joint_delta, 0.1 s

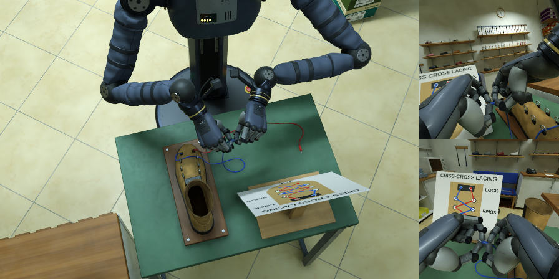R joints 27 24 -38 128 23 -75 66, 487 -8 165, 12 60 -79, 99 -1 14, 0, tips 18 37 106, 19 53 108, 6 43 69, -10 40 61, -21 40 55. L joints 44 41 -77 130 -24 -58 105, 489 3 168, 51 -57 -64, -79 -3 -61, 0, tips 18 -38 106, 19 -54 108, 7 -45 63, -10 -43 56, -22 -42 51. Torso joints 703. Base. Camera 1085 -153 1589, -40 5 -92, 14 99 -1

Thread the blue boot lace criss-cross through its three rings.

R500500499500499500500500t500505498i501493496m500500497r500500498l500500498 L500500500499500500500500t501497499i500503498m500500501r500501501l500500501 B500500500
